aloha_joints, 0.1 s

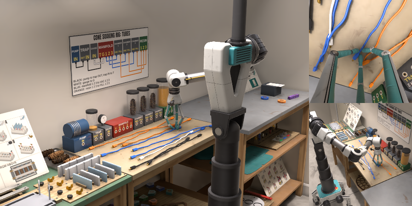R joints 52 54 -72 101 63 -84 47, 541 -335 863, 0 -7 -100, 100 -2 0, 13, tips 0 -12 200, 11 6 200, -12 7 200. Torso joints 477. Base. Camera -890 1451 1634, 64 -72 -26, -75 -66 0
[0.916, 0.937, -1.264, 1.762, 1.098, -1.466, 0.829, 0.07, 0.000, -0.012, 0.200, 0.011, 0.006, 0.200, -0.012, 0.007, 0.200, 0.477, 0.000, 0.000, 0.000]

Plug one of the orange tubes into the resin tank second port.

[0.911, 0.933, -1.268, 1.751, 1.095, -1.462, 0.824, 0.00, 0.000, -0.010, 0.199, 0.007, 0.004, 0.200, -0.012, 0.007, 0.199, 0.477, 0.000, 0.000, 0.000]
